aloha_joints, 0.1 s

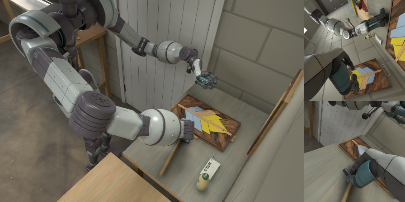R joints 102 29 -128 85 -37 33 106, 660 -40 883, -2 0 -100, -4 100 0, 14, tips 37 39 153, 33 74 154, 9 73 154. L joints 25 35 -14 111 78 -29 -112, 743 185 1118, 99 -10 -12, 8 99 -14, 6, tips 24 -39 133, 26 -77 135, 9 -54 92. Torso joints 557. Base. Camera 787 -750 1897, -27 63 -73, 90 43 3
[0.432, 0.617, -0.243, 1.946, 1.353, -0.510, -1.952, 0.05, 0.024, -0.039, 0.133, 0.026, -0.077, 0.135, 0.009, -0.054, 0.092, 1.772, 0.507, -2.228, 1.477, -0.653, 0.574, 1.843, 0.12, 0.037, 0.039, 0.153, 0.033, 0.074, 0.154, 0.009, 0.073, 0.154, 0.557, 0.000, 0.000, 0.000]

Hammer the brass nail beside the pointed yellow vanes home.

[0.432, 0.618, -0.243, 1.946, 1.354, -0.510, -1.953, 0.05, 0.025, -0.039, 0.133, 0.026, -0.077, 0.135, 0.009, -0.054, 0.093, 1.771, 0.507, -2.228, 1.478, -0.653, 0.573, 1.842, 0.00, 0.033, 0.072, 0.140, 0.030, 0.056, 0.148, 0.008, 0.063, 0.149, 0.557, 0.000, 0.000, 0.000]
